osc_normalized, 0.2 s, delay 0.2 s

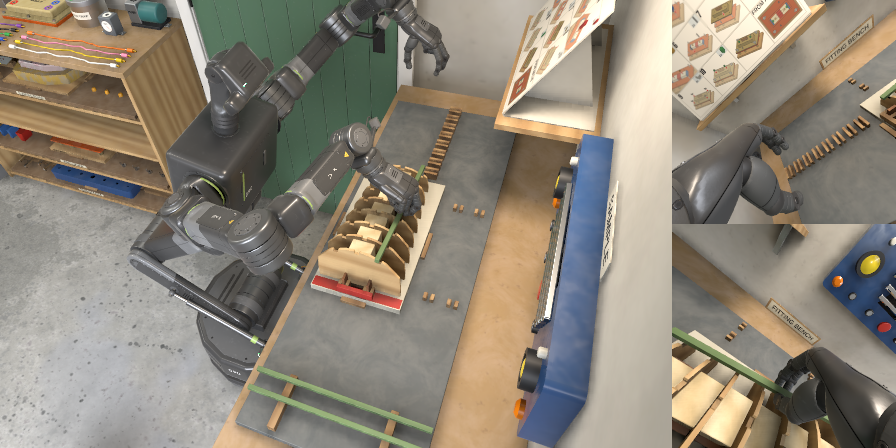R 523 -17 140, 4 1 -100, 100 2 4, 6, tips 15 38 123, 23 58 125, 6 58 125, -10 42 56, -22 42 51. L 452 400 242, -2 3 -100, -100 0 2, 62, tips 15 -8 124, 24 -85 126, 7 -85 126, -10 -40 66, -21 -39 59. Base. Camera 755 -819 1071, -30 58 -76, 92 37 -8

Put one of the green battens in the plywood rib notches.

[0.001, -0.004, -0.029, 0.000, 0.000, 0.000, 1.00, 0.000, 0.000, 0.000, 0.000, 0.000, 0.000, 0.000, 0.000, 0.000, 0.000, 0.000, 0.000, 0.000, 0.000, 0.000, 0.000, 0.000, 0.000, 0.000, 0.000, 0.000, -0.30, 0.000, 0.000, 0.000, 0.000, 0.000, 0.000, 0.000, 0.000, 0.000, 0.000, 0.000, 0.000, 0.000, 0.000, 0.000, 0.000, 0.000, 0.000]
